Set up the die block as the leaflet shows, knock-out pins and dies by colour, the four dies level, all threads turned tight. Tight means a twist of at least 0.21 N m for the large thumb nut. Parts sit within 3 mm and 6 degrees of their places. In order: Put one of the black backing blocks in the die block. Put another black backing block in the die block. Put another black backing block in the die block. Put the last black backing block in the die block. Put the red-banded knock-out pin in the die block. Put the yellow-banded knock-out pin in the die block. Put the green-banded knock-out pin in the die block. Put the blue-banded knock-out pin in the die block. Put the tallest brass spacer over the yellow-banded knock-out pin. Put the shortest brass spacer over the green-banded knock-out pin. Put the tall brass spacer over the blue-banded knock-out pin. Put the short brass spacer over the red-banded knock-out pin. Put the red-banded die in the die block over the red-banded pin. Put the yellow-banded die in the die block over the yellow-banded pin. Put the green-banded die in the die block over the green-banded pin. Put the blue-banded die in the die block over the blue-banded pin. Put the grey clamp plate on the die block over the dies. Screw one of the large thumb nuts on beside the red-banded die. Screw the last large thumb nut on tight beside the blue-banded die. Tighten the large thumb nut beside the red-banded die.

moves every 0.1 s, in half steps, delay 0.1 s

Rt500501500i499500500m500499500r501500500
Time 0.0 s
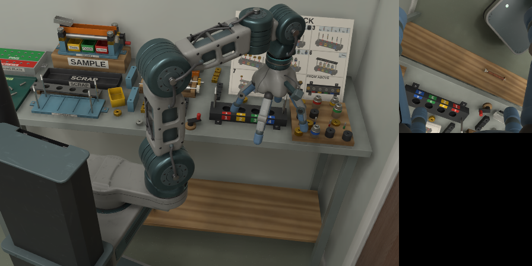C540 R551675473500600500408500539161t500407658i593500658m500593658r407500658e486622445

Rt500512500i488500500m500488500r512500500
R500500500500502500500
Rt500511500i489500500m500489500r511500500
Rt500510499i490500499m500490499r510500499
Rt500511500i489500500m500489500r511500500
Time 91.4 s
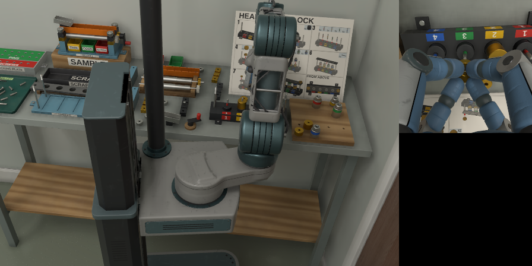C540 R557710552501600500441500581011t500485654i514500655m500514655r484500654e549623483

Rt500511494i481500488m500482488r518500489
hold
hold
R500512500
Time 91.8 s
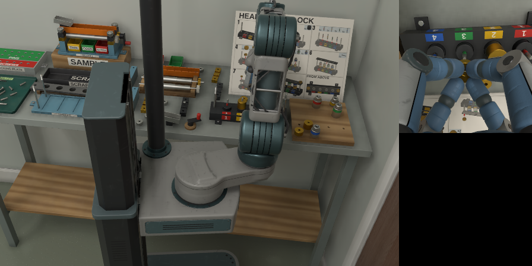C540 R557709552500600500441500581011t500485654i514500655m500514655r484500654e549623483

R500524500
R500532500
R500536498
R500536500t500512493i479500486m500480487r520500488
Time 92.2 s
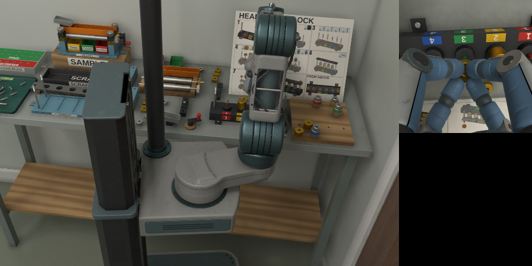C540 R557716552500600500441500581011t500485654i514500655m500514655r484500654e549624486

R500534500t500514492i476500484m500477485r523500486
R500530500t500513493i477500485m500478486r521500487
R500524500t500511494i480500488m500481488r518500489
R500514498i481500488
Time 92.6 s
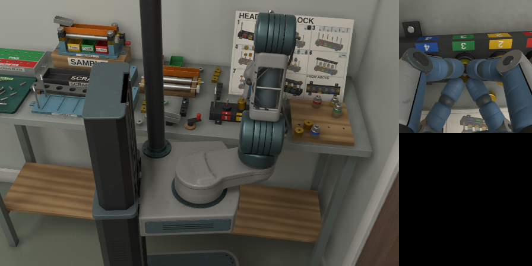C540 R557723552500600500441500581011t500485654i514500655m500514655r484500654e550624489

hold
hold
hold
hold
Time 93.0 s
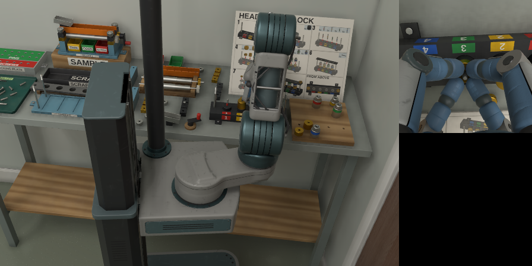C540 R557723552500600500441500581011t500485654i514500655m500514655r484500654e550624489

hold
R500500500m500482489r518500490
R500500500500502500500t500505497i488500493m500489493r511500494
Rt500495501i503500500m500503500r497500500
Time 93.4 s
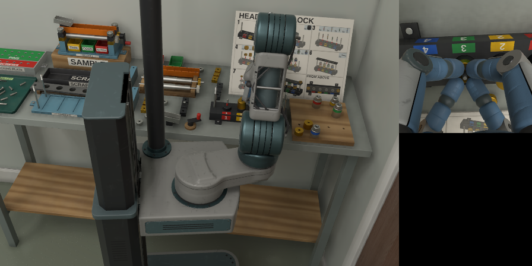C540 R557723552500600500441500581011t500485654i514500655m500514655r484500654e550624489

Rt500487503i514500503m500513503r488500503
Rt500486503i516500503m500516503r486500503
Rm500513503
Rt500496501i506500501r494500501
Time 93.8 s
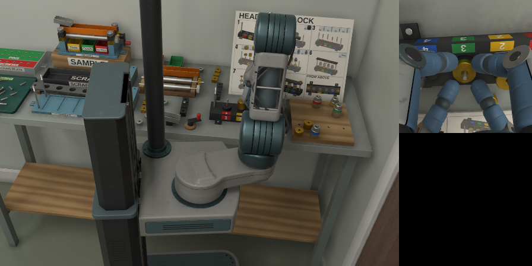C540 R557723552500600500442500581037t500471657i527500657m500527657r473500657e550624489

R500496500
R500472498
R502444496500496500500
R515424483500486500500
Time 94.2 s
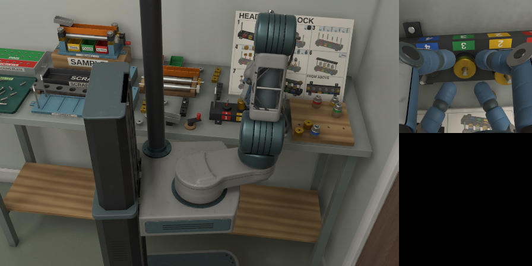C540 R557717552500600500441500580040t500470658i529500658m500529657r471500657e550624486

R529420464498476500500
R548444443498474500500
R563474430500472500500
R579496434500472500500
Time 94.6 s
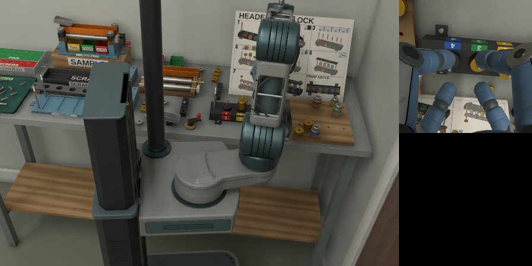C540 R567705541500600500427500568040t500470658i529500658m500529657r471500657e550622473

R590506446498472500500
R598510473498474500500
R603512493500474500500
R596526505500472498500
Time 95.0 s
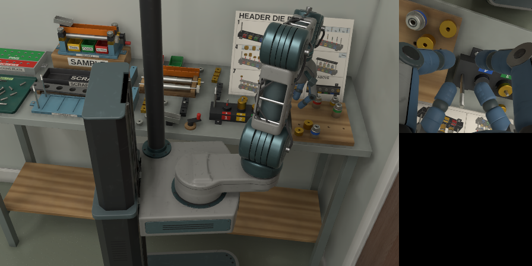C540 R588707534499600500414499552040t500470658i529500658m500529657r471500657e555623473

R583542510500472498500
R553548510500472498500
R526546506500474498500
R506528502500484498500
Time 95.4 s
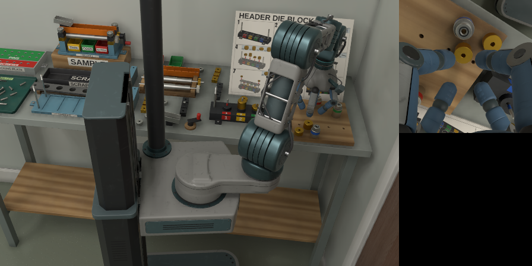C540 R600716536499600500405499533040t500470658i529500658m500529657r471500657e562626480

R500510502
hold
hold
R498514500
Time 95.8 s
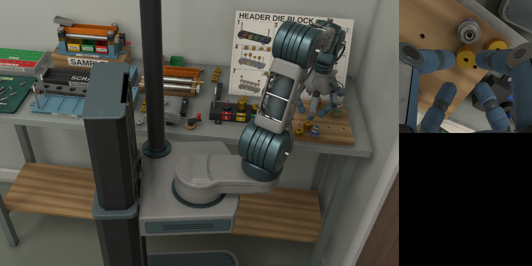C540 R600718536500600500405500530040t500470658i529500658m500529657r471500657e563627480

R498532500
R500542500
R500544500t500505500i495500500m500495500r504500500
R500538500
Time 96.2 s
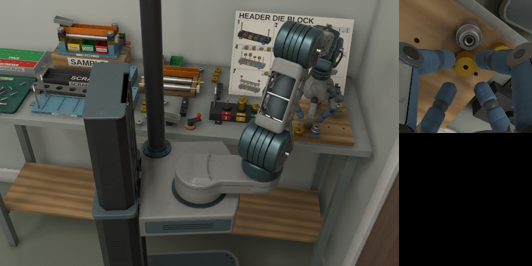C540 R600726536500600500405500531039t500471658i528500658m500529657r471500657e564628483

R500528498t500505500i495500500m500495500r504500500
R500514498t500505500i495500500m500495500r504500500
Rt500505500i495500500m500495500r504500500
R500500500t500505500i495500500m500498500r504500500
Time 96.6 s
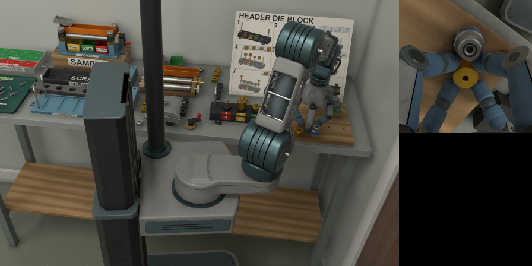C540 R600730536500600500405500531027t500477658i522500658m500523658r476500657e565629484

Rt500501500i499500500m500501500r505500501
Rt500505498i494500497m500493497r505500498
Rt500509495i487500493m500486493r511500494
R500496500t500512494i482500491m500480491r516500491
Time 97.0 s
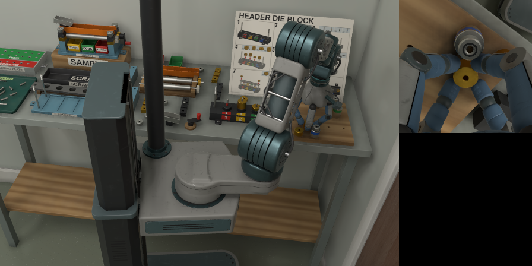C540 R600730536500600500405500531025t500479658i521500658m500523657r477500658e565629484

R500474500m500482491
R500448500
R498424500
R496410502500502500500
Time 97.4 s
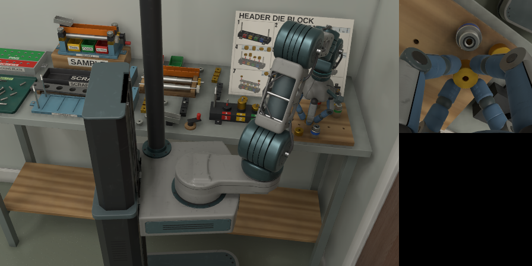C540 R600720536500600500405500531024t500480657i521500657m500522657r478500657e563627481

R485406509500510500500
R471412516500518500500
R450428526500522500500
R431446535500522500500
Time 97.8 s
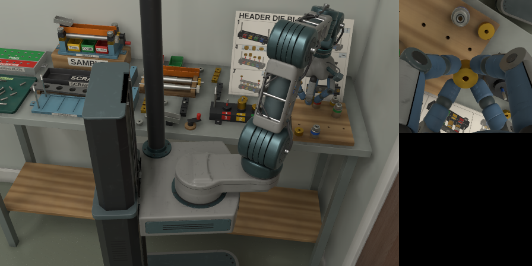C540 R594701539501600501409500541024t500480657i521500657m500522657r478500657e557624477

R419468540500522502500e481496507
R415488542500522502500e487498513
R421512538500522500500
R429528537500522500500
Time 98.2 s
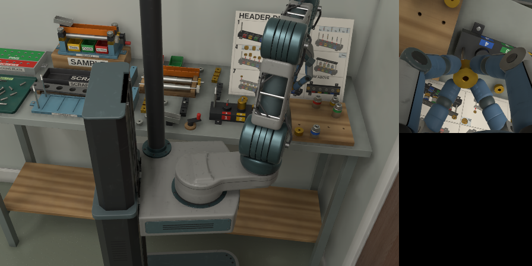C540 R576698548501600500417500556024t500480657i521500657m500522657r478500657e553623479

R454538525500522502500
R479538511500522502500
R494524502
R498508500500504500500
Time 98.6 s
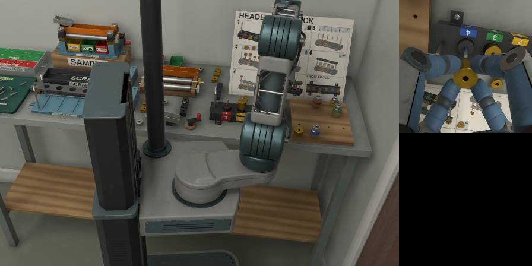C540 R569705551500600500426500567024t500480657i521500657m500522657r478500657e552624483

hold
hold
R502512498
R502524498
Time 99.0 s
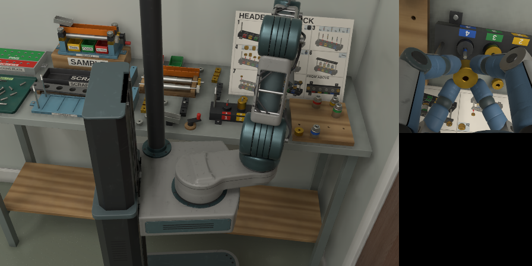C540 R569706551500600500426500567024t500480657i521500657m500522657r478500657e552624483

R502532500
R500534500
R500534498
R500534498
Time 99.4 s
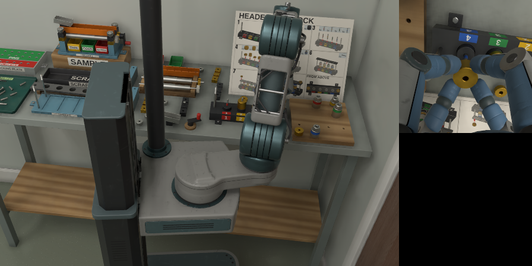C540 R570714551500600500426501567024t500480657i521500657m500522657r478500657e553624485

R500534500
R500534500
R500530500t500510495i484501492r516501492
R500524498i484501492r516501492
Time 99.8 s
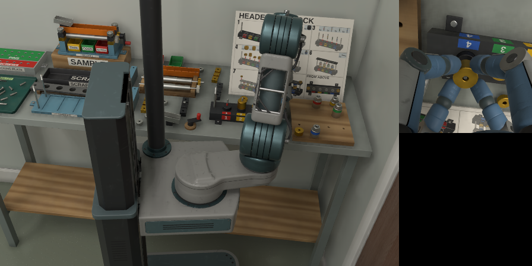C540 R570721551500600500426500567024t500480657i521500657m500522657r478500657e554625488

R500512500i484501492r516501492
Ri483501492r515501492
Ri483501492r515501492
Ri483501492r515501493
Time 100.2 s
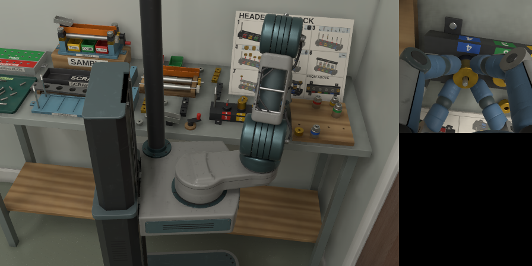C540 R570723551500600500426500567024t500480657i521500657m500522657r478500657e554625488

R500500498t500508497i487501494m500487494r512501495
Rt500503499i496500498m500496498r504500498
R500500500500502500500t500499500i501500500m500501500r499500500
Rt500497500i503500500m500503500r497500500
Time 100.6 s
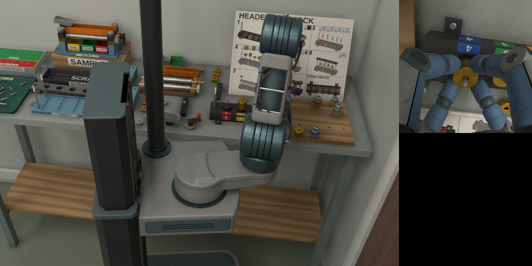C540 R570723551500600500427500568026t500479657i522500657m500523657r477500657e554625488

Rt500495500i505500500m500505500r495500500
Rt500493500i508500500m500506500r493500500
Ri506500500m500504500r496500500
Rt500497500
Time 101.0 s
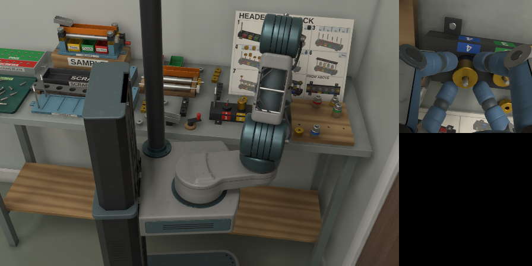C540 R570723551500600500427500568038t500472657i528500658m500529657r471500657e554625488

R500496500i501500500
R500474500
R500448498
R500426496
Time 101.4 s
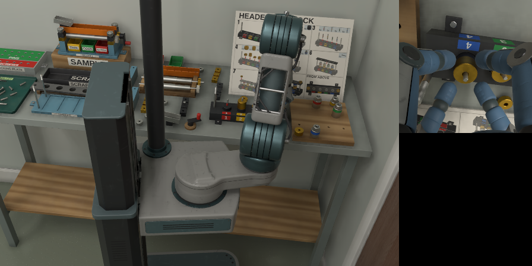C540 R570717551501600500427500568039t500471657i529500658m500529657r471500657e553625486

R501414490500504500500
R500422468500508500500
R502444444500508502500
R510484424500506502500
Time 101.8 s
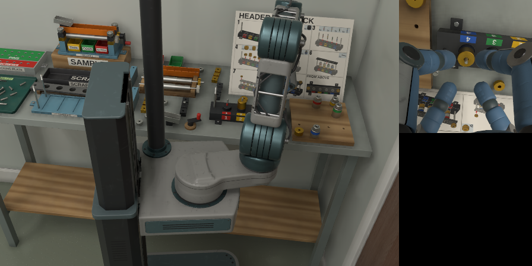C540 R570702544500600501430500571039t500471657i529500658m500529657r471500657e551623475

R522520419498506500500
R545538433498508500500
R566540453500508502500
R574542469500508502500
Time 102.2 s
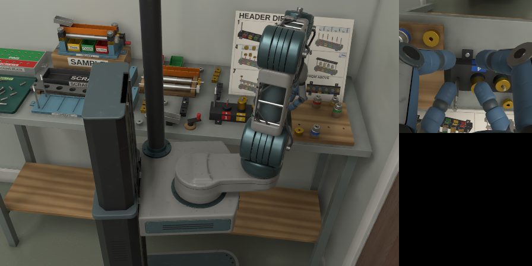C540 R579708530500600501434499575039t500471657i529500658m500529657r471500657e552622466

R572542481500508500500
R551540492500506498500
R528536498500506498500
R512522499
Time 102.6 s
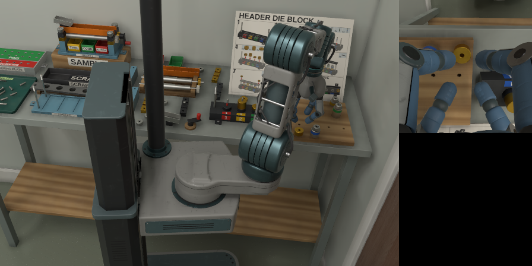C540 R591717528499600500437499578039t500471657i529500658m500529657r471500657e556623471

hold
hold
hold
R498518502
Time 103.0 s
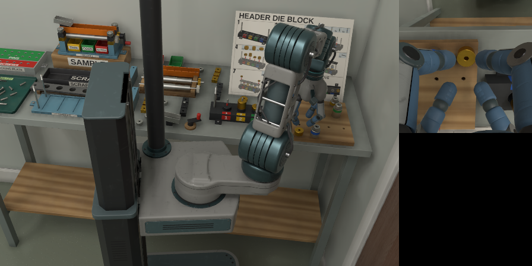C540 R591718527500600500438499578039t500471657i529500658m500529657r471500657e557623471

R498536502
R498548502
R498550500t500505500i495500500m500495500r504500500
R500542498
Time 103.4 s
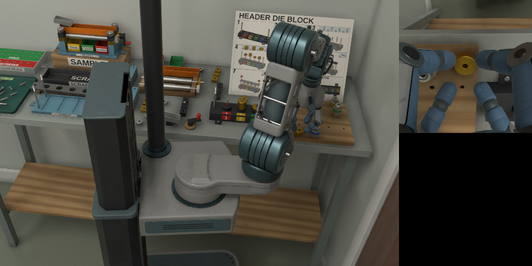C540 R591727528500600500438500578038t500472657i529500658m500528657r471500657e559624475

R500530500t500505500i495500500m500495500r504500500
R500516500t500505500i495500500m500495500r504500500
Rt500505500i495500500m500495500r504500500
Rt500505500i495500500m500495500r504500500
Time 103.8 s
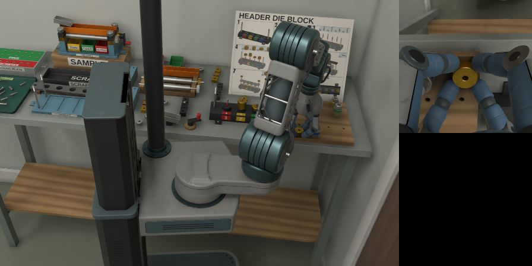C540 R591731528500600500438500578027t500478658i523500658m500523658r476500657e560625477

Rt500499500i497500500m500500499r499500500
Rt500505498i494500497m500492497r506500498
Rt500509495i488500493m500486493r512500494
R500496500t500511495i486500493m500484493r515500493
R500470500t500508496i489500495m500487494r511500495
R500438500
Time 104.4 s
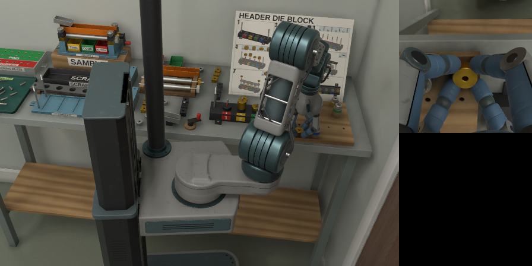C540 R591730528500600500438500578024t500479657i521500657m500522658r477500657e559625475

R498410500i489500495r511500495
R492400503498500500500t500509496i488500494m500486493r512500494
R462416519t500510495i486500493m500484492r514500493
R429440535t500511495i484500492m500483491r515500492
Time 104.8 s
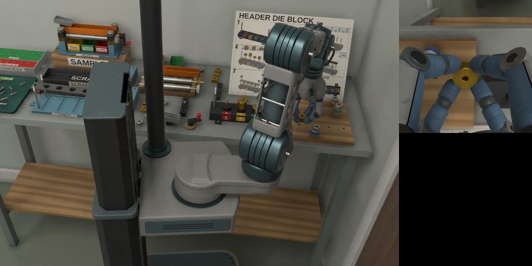C540 R589711528500600500438500578024t500479657i521500657m500522657r478500657e554623469

R408468545r515500493
R402488549
R400500549m500483492
R398504549
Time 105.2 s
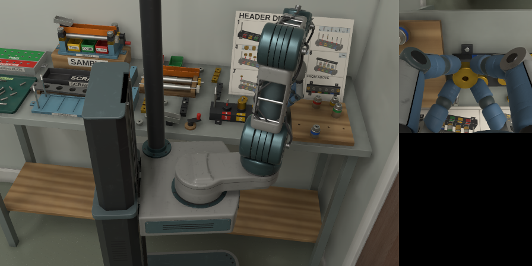C540 R569705538501600500438501578024t500479657i520500657m500522657r478500657e550622471

R400508549
R400510549
R402510547500498502500
R406508545
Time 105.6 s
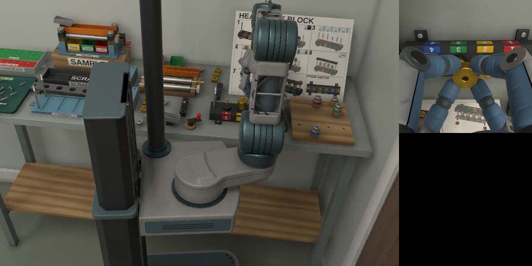C540 R547707548501600499438501578024t500479657i520500657m500522657r478500657e547622481

R425506537
R446504526502498500500
R471502512
hold
